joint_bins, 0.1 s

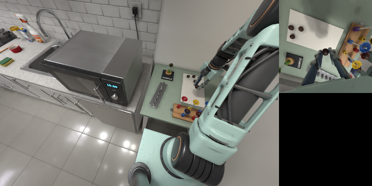R joints 7 32 -10 103 7 44 36, 509 -124 158, 1 -1 -100, -83 -56 -1, 26. Torso joints 451. Camera -14 155 723, 51 15 -85, 29 -96 0

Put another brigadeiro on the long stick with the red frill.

123 115 127 144 126 125 132 44 128
